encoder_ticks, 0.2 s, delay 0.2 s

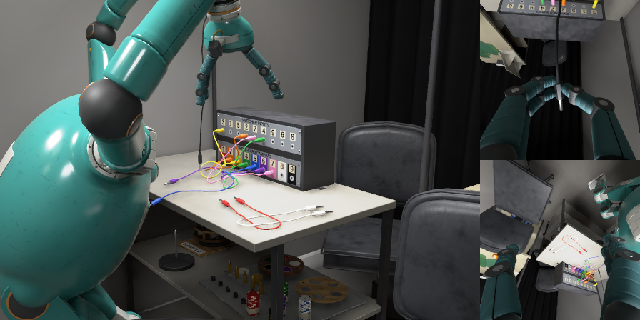R joints 107 129 -28 102 139 -115 -116, 280 -402 392, 25 25 -94, -83 55 -7, 126, tips 0 -75 146, 12 74 147, -12 74 147. L joints 42 142 38 80 108 -97 -50, 422 376 582, 74 25 -62, -33 95 0, 6, tips 0 10 144, 12 -13 146, -12 -13 147. Torso joints 366. Base. Camera -17 -1315 490, 30 92 -23, 95 -31 0
3268,3512,1727,3214,3632,738,724,126,0,-75,146,12,74,147,-12,74,147,2527,3665,2475,2957,3276,949,1477,6,0,10,144,12,-13,146,-12,-13,147,366,0,0,2048

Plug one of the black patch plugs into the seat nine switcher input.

3268,3512,1727,3214,3632,738,724,126,0,-75,146,12,74,147,-12,74,147,2527,3665,2475,2956,3276,949,1477,0,0,-17,126,12,10,135,-12,12,134,366,0,0,2048
